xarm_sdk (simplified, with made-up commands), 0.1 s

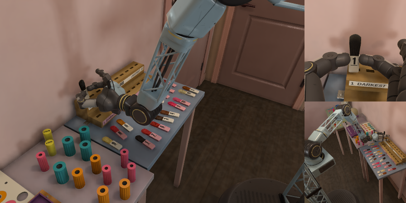R 952 18 946, 93 -34 -12, -33 -94 8, 15, tips 0 -22 158, 30 95 177, 0 17 160, -30 94 177. Camera 582 703 1464, 13 -79 -60, -98 -19 5
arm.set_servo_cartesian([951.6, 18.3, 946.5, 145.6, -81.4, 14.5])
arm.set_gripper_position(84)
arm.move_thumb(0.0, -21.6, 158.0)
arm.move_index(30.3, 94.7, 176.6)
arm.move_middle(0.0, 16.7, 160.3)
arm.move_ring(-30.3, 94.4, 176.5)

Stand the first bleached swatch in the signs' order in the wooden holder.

arm.set_servo_cartesian([965.4, 12.0, 943.5, 91.4, -85.4, 69.0])
arm.set_gripper_position(3)
arm.move_thumb(0.0, -16.8, 155.7)
arm.move_index(30.3, 94.3, 176.7)
arm.move_middle(0.0, 8.9, 156.8)
arm.move_ring(-30.3, 94.3, 176.6)
